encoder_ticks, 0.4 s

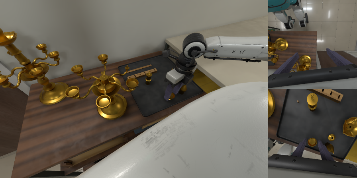R joints 102 90 -112 132 -96 83 38, 300 -364 39, -1 0 -100, 7 -100 0, 53. L joints 143 40 -123 87 -52 98 -142, 450 260 324, 0 0 -100, 0 100 0, 128. Torso joints 274. Base. Head -32 52. Camera 134 -40 476, 53 -33 -78, -53 -85 0
3213,3076,779,3555,957,2997,2484,53,3679,2507,646,3042,1453,3160,432,128,274,0,0,2048,1684,2635

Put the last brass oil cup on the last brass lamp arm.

3199,3074,770,3553,942,2978,2486,53,3679,2507,646,3042,1453,3159,432,128,274,0,0,2048,1685,2635
